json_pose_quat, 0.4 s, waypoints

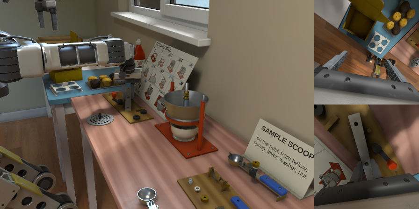R 549 -10 30, 4 6 -100, -83 56 0, 24. L 380 420 299, 0 0 -100, 16 -99 0, 110. Base. Camera -92 -1003 494, 58 71 -39, 78 -63 1
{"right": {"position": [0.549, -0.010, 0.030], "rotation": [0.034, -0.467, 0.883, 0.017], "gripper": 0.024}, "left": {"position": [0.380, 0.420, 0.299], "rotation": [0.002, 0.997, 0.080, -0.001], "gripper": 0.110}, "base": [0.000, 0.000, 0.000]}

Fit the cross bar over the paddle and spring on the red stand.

{"right": {"position": [0.546, -0.034, 0.081], "rotation": [0.031, -0.475, 0.880, 0.016], "gripper": 0.000}}
